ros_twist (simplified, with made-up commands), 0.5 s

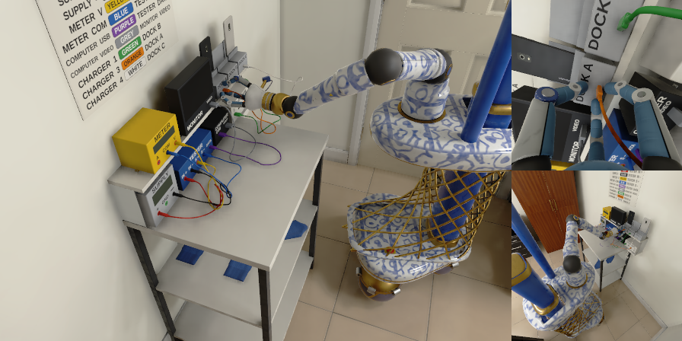R 736 57 1002, 94 -34 2, 9 21 -97, 26, tips 0 -24 146, 18 12 146, -16 9 145. Base. Camera 465 1267 1749, 11 -73 -67, -99 -11 -4

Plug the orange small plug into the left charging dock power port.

twist: {linear: {x: -0.068, y: 0.007, z: 0.001}, angular: {x: 0.00, y: 0.00, z: 0.00}}
gripper: {position: 0.028}
thumb: {thumb_x: 0.000, thumb_y: 0.010, thumb_z: 0.000}
index: {index_x: -0.006, index_y: -0.003, index_z: 0.000}
middle: {middle_x: 0.004, middle_y: -0.004, middle_z: 0.000}
cmd_vel: {linear: {x: 0.000, y: 0.000}, angular: {z: 0.000}}
